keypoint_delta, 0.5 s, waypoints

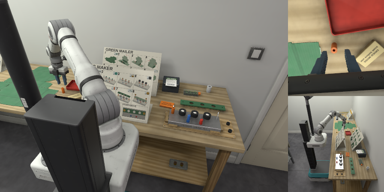R -540 652 1073, 1 100 0, 98 -1 -20, 38. Base. Camera 734, 2 57 82, 100 -3 0

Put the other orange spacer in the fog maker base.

R494550496499500501499501500 B500500500
